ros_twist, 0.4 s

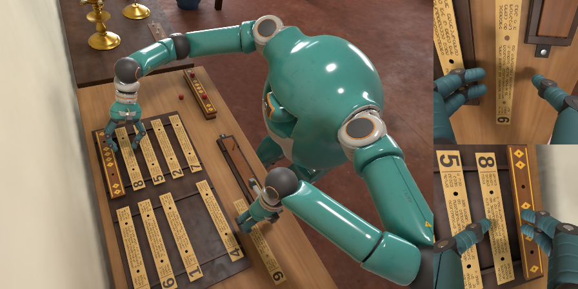R 629 -110 78, 27 37 -89, 96 -10 25, 41, tips 0 -30 145, 12 29 147, -12 29 147. L 348 265 50, 1 0 -100, -100 0 -1, 62, tips 0 46 145, 12 -34 134, -12 -32 133. Base. Camera 644 445 793, -33 -51 -80, -91 41 11

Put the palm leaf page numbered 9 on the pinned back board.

right_twist: {linear: {x: 0.000, y: 0.000, z: 0.000}, angular: {x: 0.00, y: 0.00, z: 0.00}}
right_gripper: {position: 0.042}
right_thumb: {thumb_x: 0.000, thumb_y: 0.000, thumb_z: 0.000}
right_index: {index_x: 0.000, index_y: 0.000, index_z: 0.000}
right_middle: {middle_x: 0.000, middle_y: 0.000, middle_z: 0.000}
left_twist: {linear: {x: 0.000, y: 0.006, z: -0.015}, angular: {x: 0.00, y: 0.00, z: 0.00}}
left_gripper: {position: 0.046}
left_thumb: {thumb_x: 0.000, thumb_y: -0.024, thumb_z: -0.016}
left_index: {index_x: 0.000, index_y: 0.002, index_z: 0.000}
left_middle: {middle_x: 0.000, middle_y: 0.003, middle_z: -0.005}
cmd_vel: {linear: {x: 0.000, y: 0.000}, angular: {z: 0.000}}
